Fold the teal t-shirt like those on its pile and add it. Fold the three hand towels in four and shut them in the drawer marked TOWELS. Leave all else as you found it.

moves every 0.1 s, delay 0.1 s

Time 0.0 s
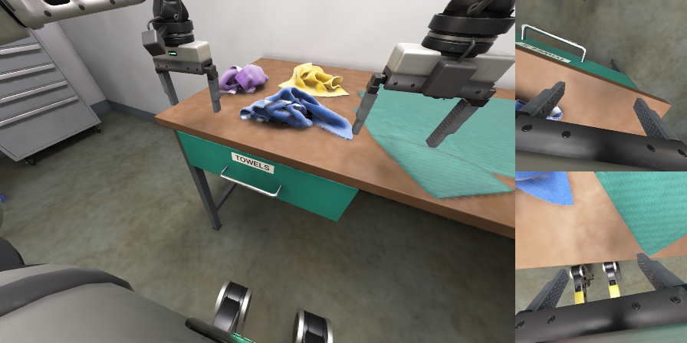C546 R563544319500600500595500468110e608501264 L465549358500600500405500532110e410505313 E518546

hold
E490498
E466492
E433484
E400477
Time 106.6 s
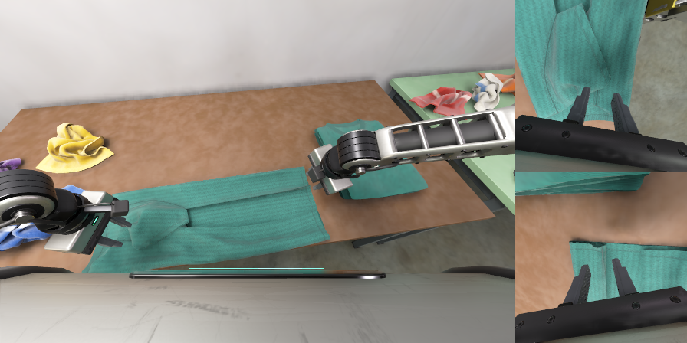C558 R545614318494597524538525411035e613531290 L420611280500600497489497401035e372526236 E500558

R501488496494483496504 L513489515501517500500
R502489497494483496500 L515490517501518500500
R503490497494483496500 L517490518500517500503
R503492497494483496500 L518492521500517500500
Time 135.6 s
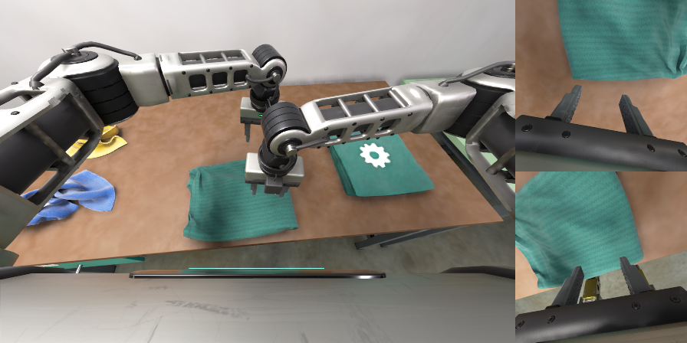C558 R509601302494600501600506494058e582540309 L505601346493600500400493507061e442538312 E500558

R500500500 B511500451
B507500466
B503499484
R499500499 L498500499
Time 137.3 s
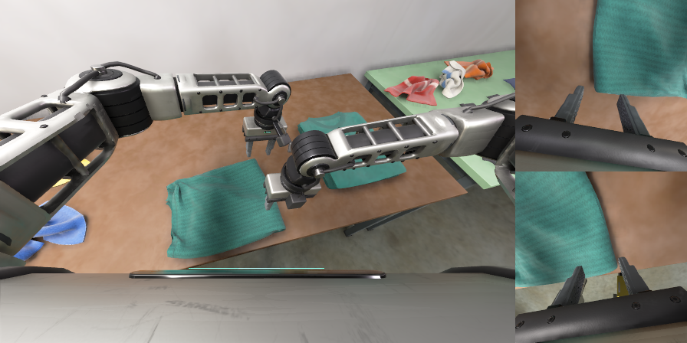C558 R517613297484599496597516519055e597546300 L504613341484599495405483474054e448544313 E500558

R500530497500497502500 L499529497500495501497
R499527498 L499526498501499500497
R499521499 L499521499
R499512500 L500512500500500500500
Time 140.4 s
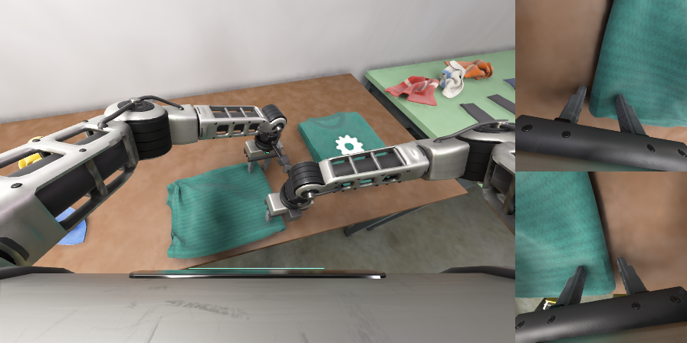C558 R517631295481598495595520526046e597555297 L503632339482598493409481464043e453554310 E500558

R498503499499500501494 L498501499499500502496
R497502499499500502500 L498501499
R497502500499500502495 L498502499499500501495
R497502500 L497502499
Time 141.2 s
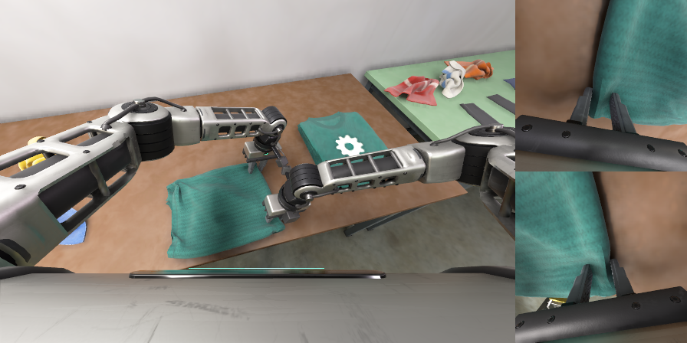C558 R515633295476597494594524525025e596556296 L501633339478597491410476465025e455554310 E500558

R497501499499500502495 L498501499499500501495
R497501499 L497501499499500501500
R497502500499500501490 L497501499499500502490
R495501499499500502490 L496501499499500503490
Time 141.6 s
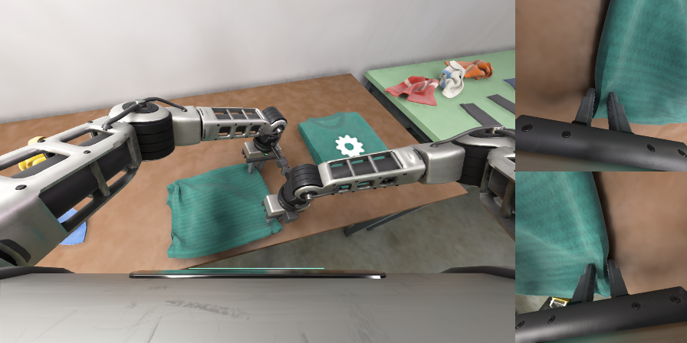C558 R514633294474596493593527525013e597557296 L500633338475596490410474465014e455554310 E500558

R494502498499500503494 L495501498499500503494
R495502498499500503494 L494501498499500503494
R498502499500500501494 L496503499
hold
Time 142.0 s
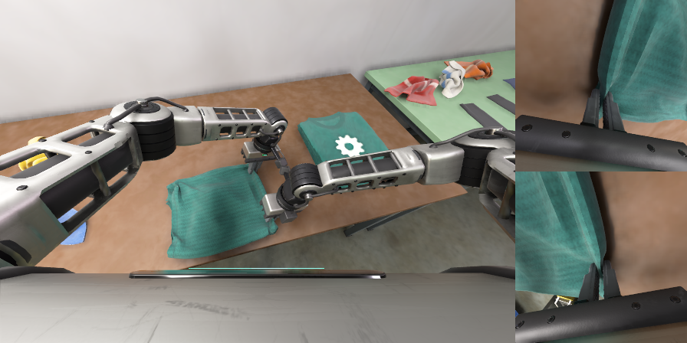C558 R512632294470595492592531525007e597557296 L498632338471595489411469465008e456554310 E500558

R501504498
hold
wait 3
R500496499 L498494501500500499500
R499486499499499497500 L497484501501500498500
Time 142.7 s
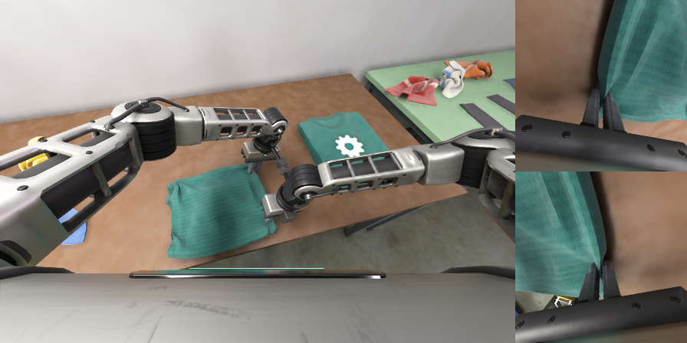C558 R512632294470595493592531525007e597557296 L498633338471595489411469465008e456554310 E500558

R497475500500499496500 L496473502501500496500
R494466501501500496500 L495465502501500495500
R494463502501500495500 L494462502502500496500
R493463502501500495500 L493462502502501496500
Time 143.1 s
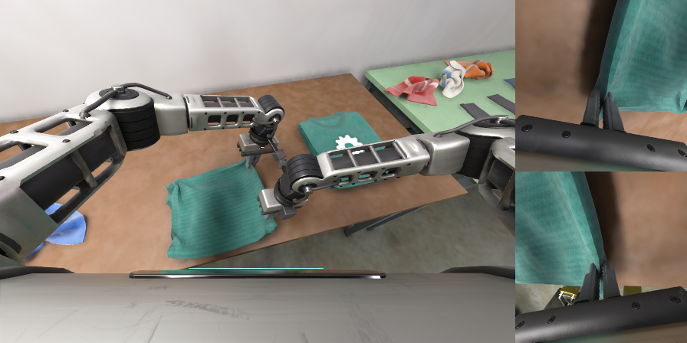C558 R511623294475596493593526526007e595553299 L496622338476597490410474465007e448548312 E500558

R491463501501499496500 L492463502501501496500
R489464501501499496500 L491463502501501496500
R489464501500499496500 L490464502501501496500
R489464502501500496500 L490464503501501496500
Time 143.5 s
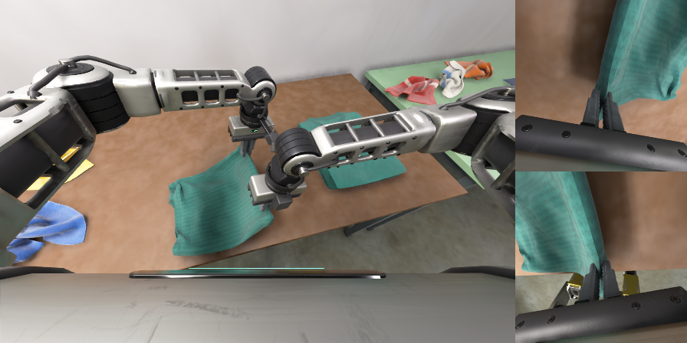C558 R507607295481598494594520527007e589545305 L493606339482598493408481466007e438540314 E500558

R490464502501500496500 L490464503501501496500
R492463502501499496500 L490463502502501497500
R494463503501498496500 L490463502502500497500
R495463504501498496500 L490463502501499497500
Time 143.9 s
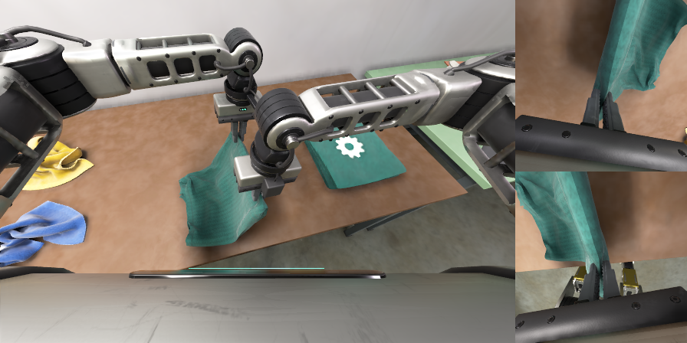C558 R503591296487599496595514528007e581536310 L489591340488599495407487467007e430532313 E500558

R496463504501497497500 L490463502501498497500
R496463504501497497500 L490462503501497497500
R497463504501497497500 L491462503501496497500
R497463505501497497500 L492463503501497497500
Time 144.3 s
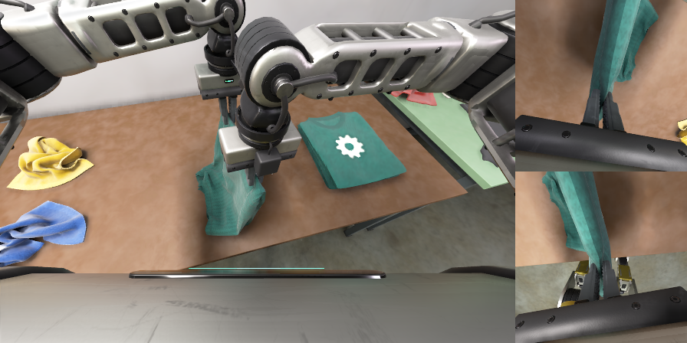C558 R501575298492600497594509532007e576526312 L485575341492600497407492464007e424525312 E500558

R498464506500497497500 L493464503501497498500e492478495
R499464506501496497500 L494464503501496498500e495474495
R503462507501494497500 L495464503501493498500e496473494
R507460509501492498500e502470494 L497463503501491498500e499471493
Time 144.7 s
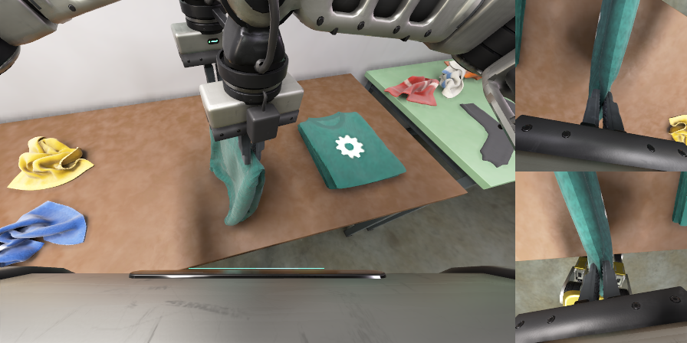C558 R500560300496600498593504537007e572517312 L481559342496600498409496459007e421516310 E500558

R512462512501491498500e509466490 L498464503501490498500e501474494
R516466513501491498500e513469488 L499468503501490499500e502476494
R518475512500491498500e515476488 L499477502501489499500e502479494
R518484512500491499500e517482489 L501485501501488499500e502485495
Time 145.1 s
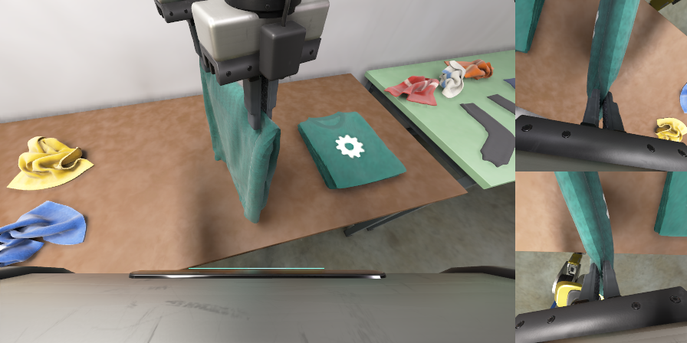C558 R505543305499600499588501548007e575504309 L480544343499600499415499447007e421505307 E500558

R520490512501492499500e519487489 L504491500500488499500
R522492512501493499500e520494491 L507493500500488500500
R522495510500494500500e518500493 L509495499500489500500
R519497509500495500500e517500493 L510497498500491500500
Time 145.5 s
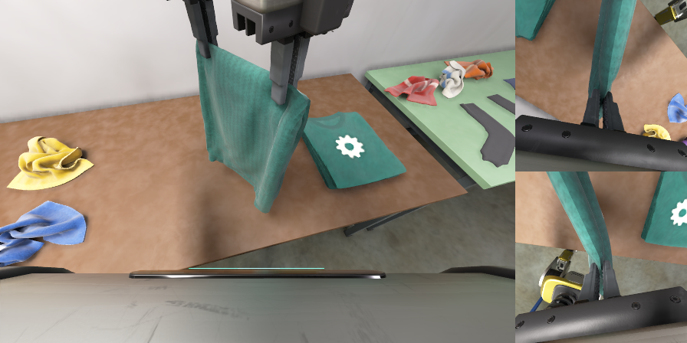C558 R513538309501600500581500558007e583498304 L482539343500600500426500433007e422500306 E500558

R516499507500496499500e514496492 L508499498500493500500
R512499505500497499500e511496493 L506499499500494500500
R506500502500498500500e506498496
R502499501 L501500500
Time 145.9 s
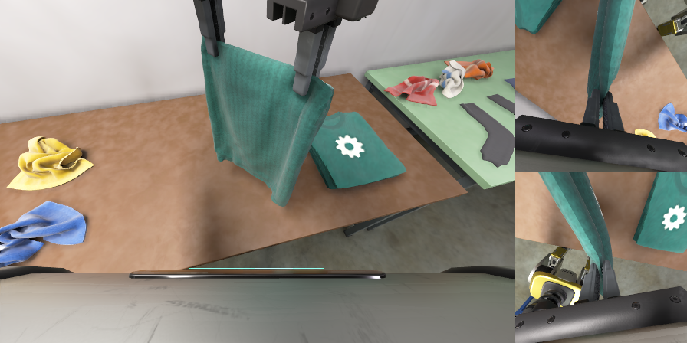C558 R520537313501600499578500563007e589498301 L485538343500600500434500425007e425499307 E500558

hold
R500500500
L500500500
hold
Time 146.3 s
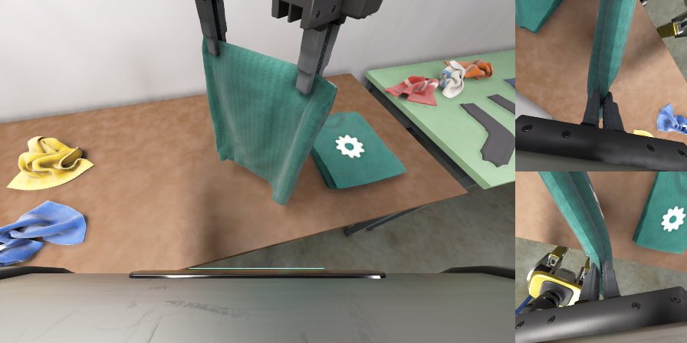C558 R521537313501600499577500563007e590497300 L486538343500600500434500425007e425499307 E500558

hold
hold
hold
hold
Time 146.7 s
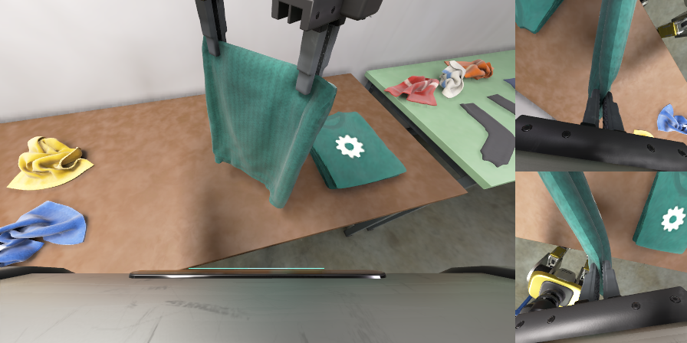C558 R521537313501600499577500563007e590498301 L486538343500600500434500425007e425499307 E500558

B496500499
B486500494
B471500487
B457501481
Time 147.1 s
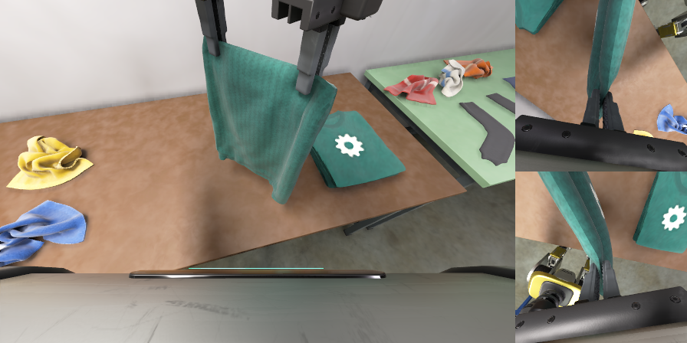C558 R521537313501600499577500563007e590498300 L486538343501600499434500425007e425499306 E500558

B446501476
B441501474
B440501474
L501500500 B445502476
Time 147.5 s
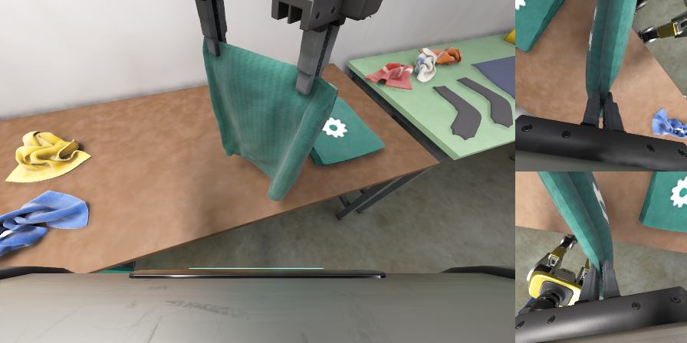C558 R521537313501600499577500563007e590498301 L486538343500600500434500425007e425499307 E500558

B453502479
R500500501 B466501484
R500500502 L498501502 B481500491
L499501503 B494500495
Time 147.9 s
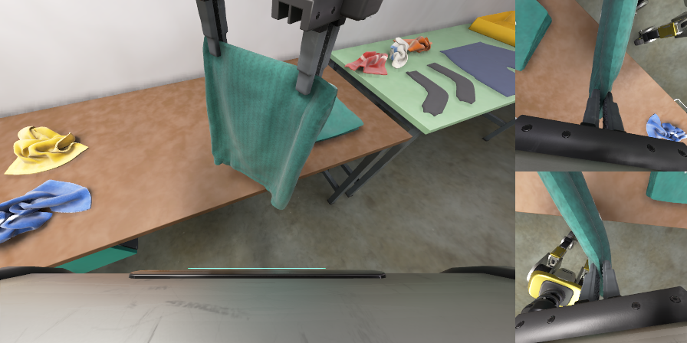C558 R521537313501600500577500563007e590498301 L486538343500600500434500425007e425499308 E500558

B501500493
B502500484
B501500474
B499500464
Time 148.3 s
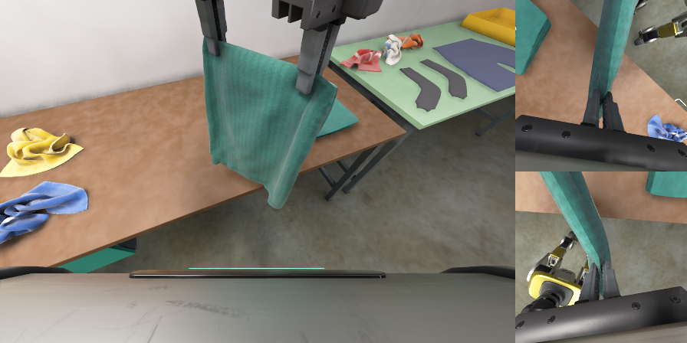C558 R521537313501600499577500563007e590498300 L486538343501600500434500425007e425499306 E500558

R501500499 L501499499 B499500456
L501500500 B499500448
B500500441
B500500435
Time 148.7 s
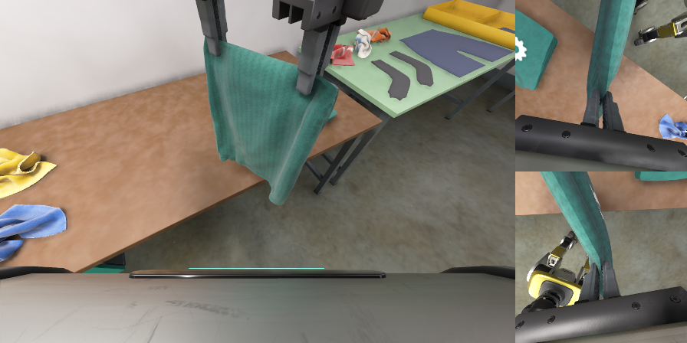C558 R521537313501600499577500563007e590498300 L486538343501600500434500425007e425499307 E500558

B500500430
B500500425
L501499500 B500500421
R501500500 B500500418
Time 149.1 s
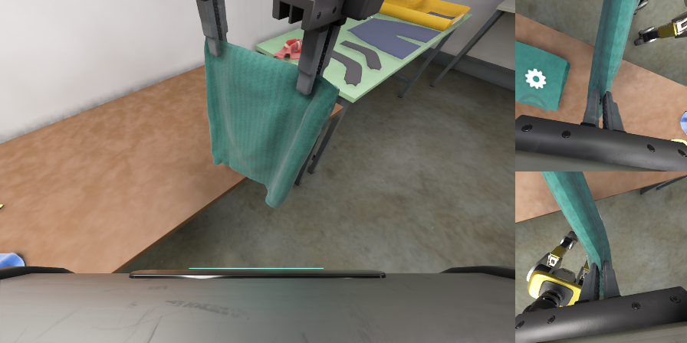C558 R521537313501600499577500564007e590498300 L486538343500600500434500424007e426499307 E500558

R501500500500501500500 B500500417
B500500417
B500500418
B500500420
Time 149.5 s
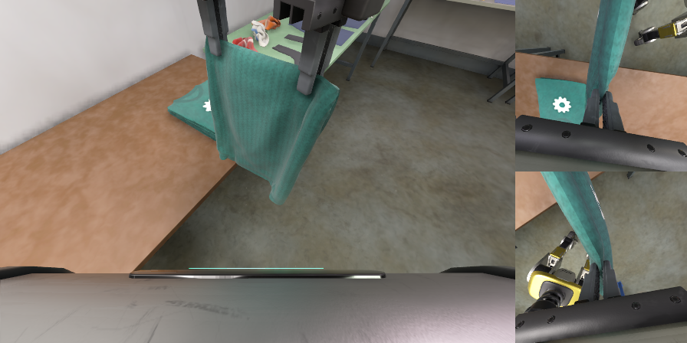C558 R521537313501600499578500563007e590498300 L486538343500600500435500424007e426499307 E500558

B500500423
B500500427
B500500432
B500500437
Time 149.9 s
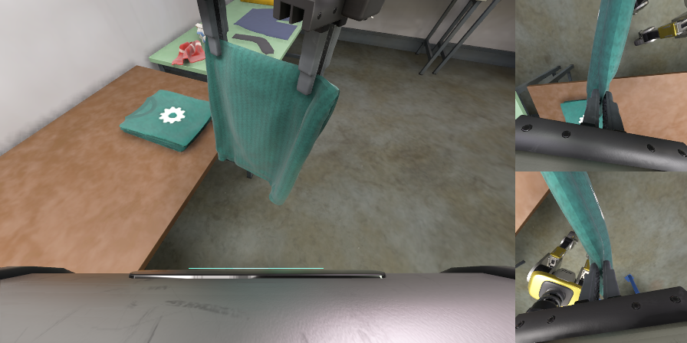C558 R521537313500600499578500563007e590498300 L486538343500600500435500424007e426499307 E500558

L499500500 B500500444
B500500452
R499499500 B500500461
L499500499 B500500469
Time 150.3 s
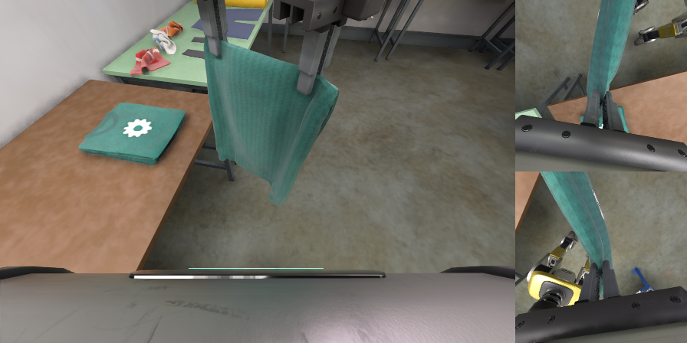C558 R521537313500600499578500563007e590498300 L486538343500600500435500424007e425499307 E500558

B500500478
L499500500 B500500487
R499500500 B502500495
L498500500 B508500500
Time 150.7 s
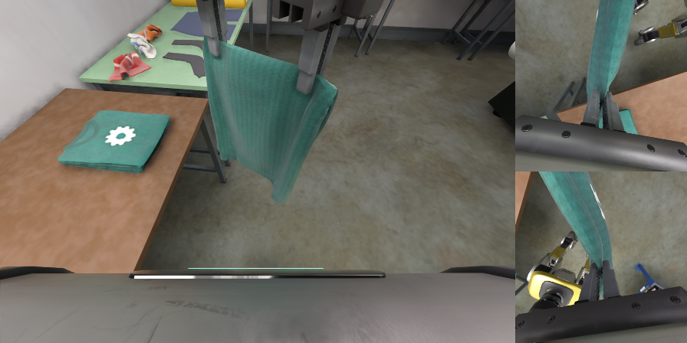C558 R521537313501600499578500563007e590498300 L486538343500600500435500424007e425499307 E500558

B517500501
B528500500
B538500500
L501500502 B547500500
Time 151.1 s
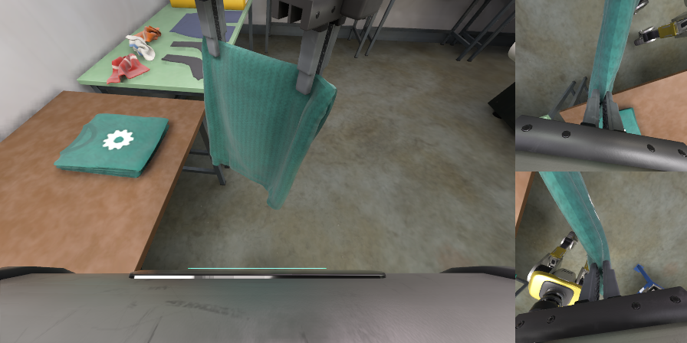C558 R521537313501600500578500563007e590498301 L486538343501600500435500424007e425499307 E500558

B555500500
L500500501 B561500500
B565500500
B567500500
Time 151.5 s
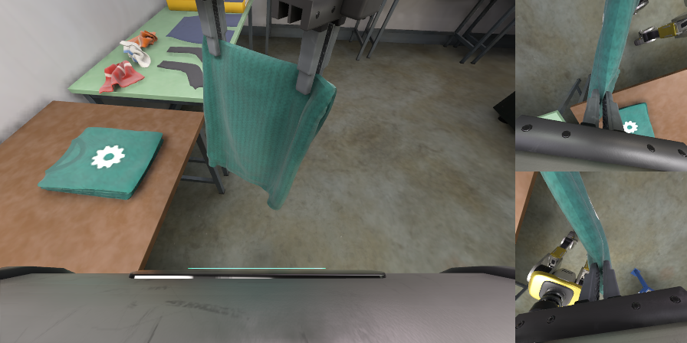C558 R521537313501600500578500563007e590498301 L486538343500600500435500424007e425499307 E500558

B569500500
B568500500
B566500499
B562500499
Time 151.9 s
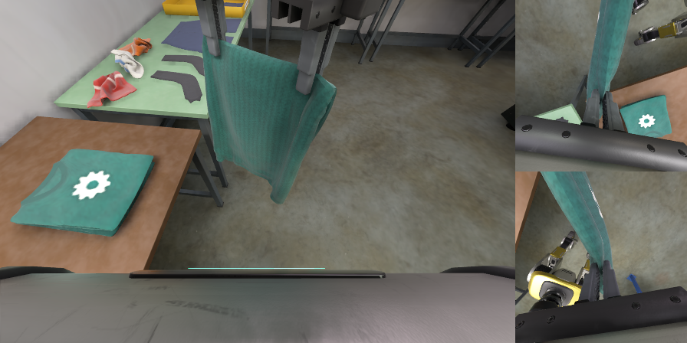C558 R521537313501600499578500563007e590498300 L486538343500600500435500424007e425499307 E500558

R500499499500500500500 B557500500
B551500501
B543500500
B533500500
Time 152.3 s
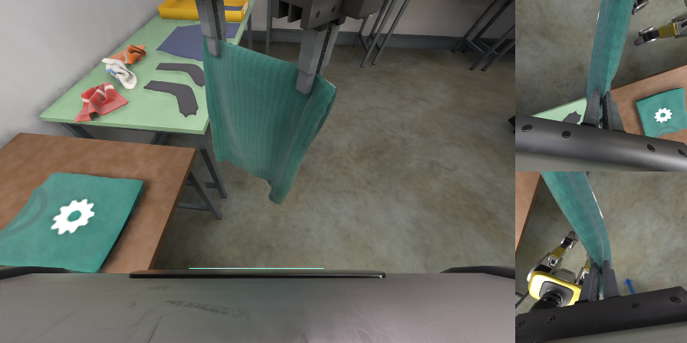C558 R521537313501600499577500563007e590498300 L486538343500600499435500424007e425499306 E500558

B523500500
B513500500
hold
hold
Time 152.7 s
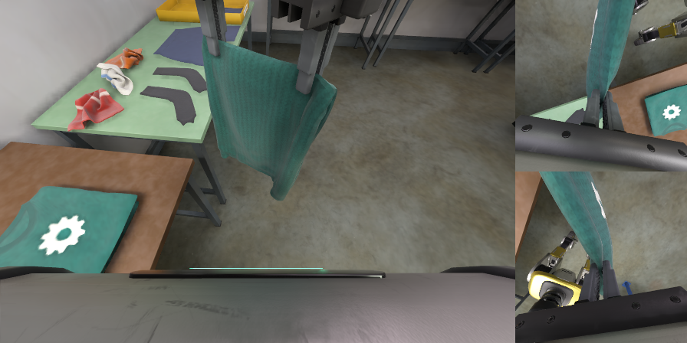C558 R521537313501600499577500563007e590498300 L486538343501600499435500424007e425499306 E500558

hold
hold
hold
R500500500
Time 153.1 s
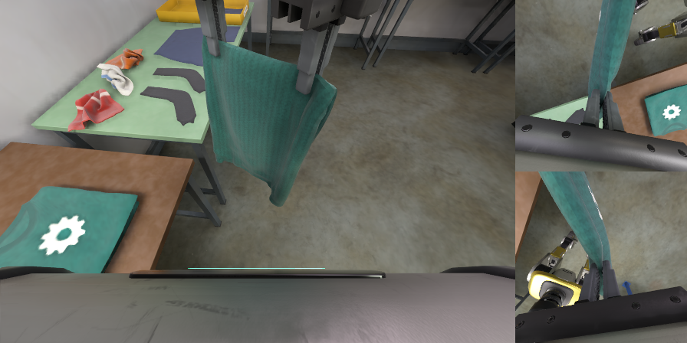C558 R521537313501600499577500563007e590498301 L486538343500600500435500424007e425499307 E500558

hold
hold
hold
hold
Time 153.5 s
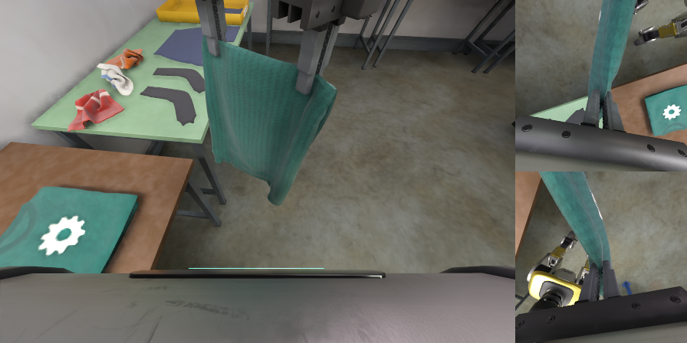C558 R521537313501600499577500563007e590498301 L486538343500600500435500424007e425499307 E500558

hold
hold
B500500502
B501500507
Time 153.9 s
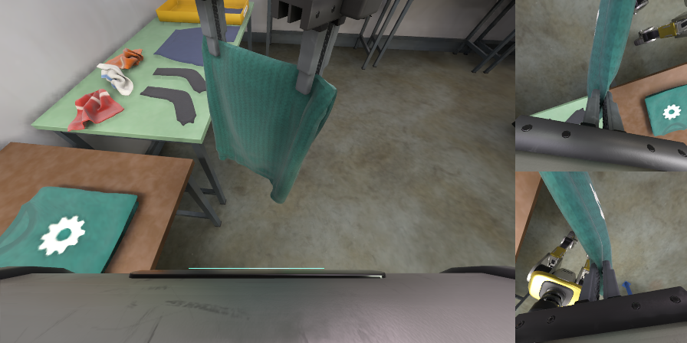C558 R521537313501600499577500563007e590498301 L486538343500600500435500424007e425499307 E500558

B503500514
B505500522
B506500529
L499500500 B507500535
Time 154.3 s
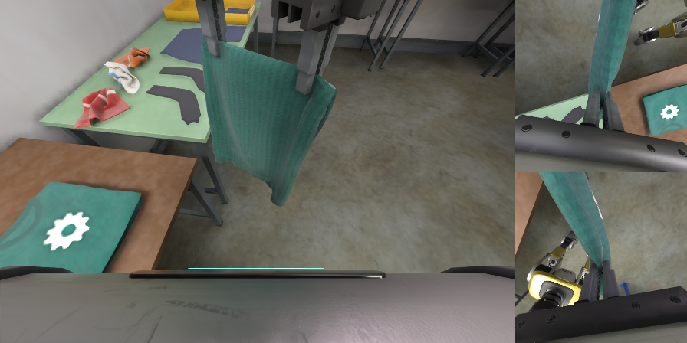C558 R521537313501600499577500563007e590498301 L486538343500600500435500424007e425499307 E500558

R499500500 B508500542
B509501549
B511501554
L499500500 B512501559
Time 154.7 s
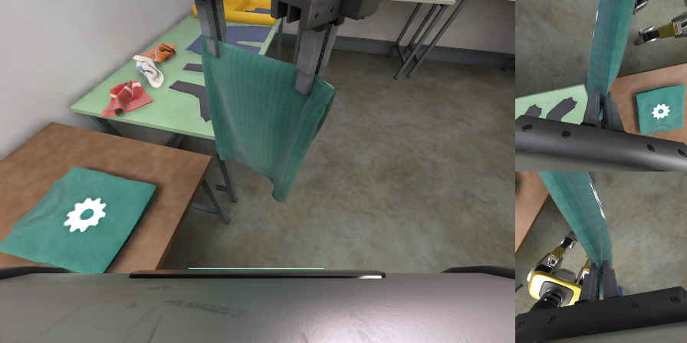C558 R520537313501600499577500563007e589498301 L485538343500600500435500424007e425499307 E500558

B513501565
B514501570
B515501573
L499500500 B515501577
